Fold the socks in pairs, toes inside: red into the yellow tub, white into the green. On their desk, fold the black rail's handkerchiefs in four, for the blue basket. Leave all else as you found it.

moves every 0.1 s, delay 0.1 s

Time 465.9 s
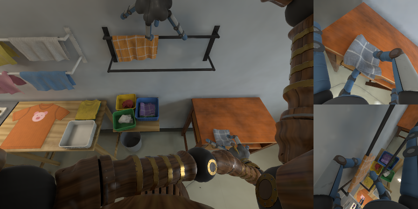C554 R497565402499587550466547418044t500468679i644500660m500532679r354500658e595524342 L621714321499559581521421558066t500543679i646500658m500457679r354500658e534615270 E500554

hold
Lt500495500m500504500
L499499497
Lt500495500m500504500
L498499497t500495500m500505500
L498499497t500495500
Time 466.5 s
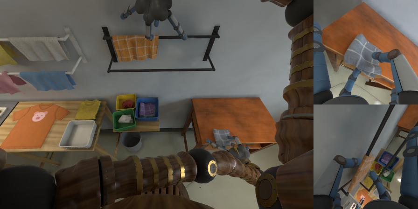C554 R497565402499587550466547418044t500468679i644500660m500532679r354500658e595524342 L621714320499559581521421558057t500538679i646500658m500461679r354500658e535615269 E500554

L498499497t500495500m500505500
L498499497t500495500m500505500
L499499497t500495500m500505500
L499498497t500495500m500505500
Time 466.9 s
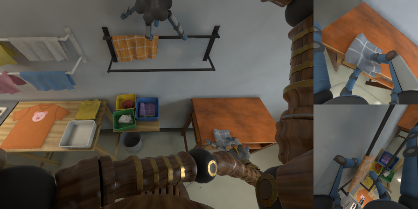C554 R497565402499587550466547418044t500468679i644500660m500532679r354500658e595524342 L621714319499559581521421558045t500531679i646500658m500467679r354500658e535615269 E500555

L498498497t500495500m500505500
L498498497t500495500m500505500
Lt500495500m500505500
L499498498t500495500m500505500
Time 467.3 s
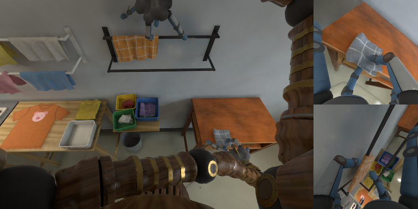C554 R497565402499587550466547418044t500468679i644500660m500532679r354500658e595524342 L621714318499559581521421558033t500525679i646500658m500472679r354500658e535615269 E500554

L499498497t500495500m500505500
L498498497t500495500m500505500
L498497498t500495500m500505500
L499497498t500495500m500506500
